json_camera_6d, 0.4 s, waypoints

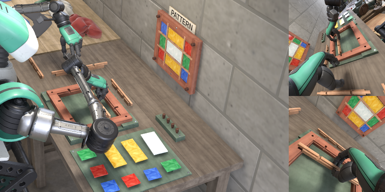R -198 8 1922, -6 82 57, 88 -23 42, 11, tips 16 33 124, 24 59 125, 7 59 125, -11 43 56, -22 42 51. L -327 -170 2051, -7 82 57, -69 -45 56, 49, tips 15 -15 125, 24 -78 125, 7 -79 125, -10 -40 66, -21 -39 59. Base. Camera 1159, 7 -82 -57
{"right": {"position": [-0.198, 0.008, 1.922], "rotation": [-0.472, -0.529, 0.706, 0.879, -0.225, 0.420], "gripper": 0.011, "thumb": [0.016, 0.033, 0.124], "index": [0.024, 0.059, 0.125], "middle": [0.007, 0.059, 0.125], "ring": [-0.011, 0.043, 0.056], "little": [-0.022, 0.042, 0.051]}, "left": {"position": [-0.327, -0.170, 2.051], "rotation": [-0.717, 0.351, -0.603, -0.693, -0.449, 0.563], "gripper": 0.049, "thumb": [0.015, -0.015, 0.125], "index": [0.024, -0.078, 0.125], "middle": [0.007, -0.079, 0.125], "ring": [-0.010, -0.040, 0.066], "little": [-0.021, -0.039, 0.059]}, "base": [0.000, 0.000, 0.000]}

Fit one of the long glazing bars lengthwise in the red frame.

{"right": {"position": [-0.198, 0.020, 1.931], "rotation": [-0.466, -0.522, 0.714, 0.883, -0.227, 0.410], "gripper": 0.000, "thumb": [0.017, 0.049, 0.118], "index": [0.023, 0.050, 0.122], "middle": [0.006, 0.051, 0.121], "ring": [-0.011, 0.044, 0.055], "little": [-0.021, 0.041, 0.052]}, "left": {"position": [-0.327, -0.170, 2.051], "rotation": [-0.717, 0.351, -0.603, -0.693, -0.449, 0.563], "gripper": 0.049, "thumb": [0.015, -0.015, 0.125], "index": [0.024, -0.077, 0.125], "middle": [0.007, -0.079, 0.125], "ring": [-0.010, -0.040, 0.066], "little": [-0.021, -0.039, 0.059]}, "base": [0.000, 0.000, 0.000]}
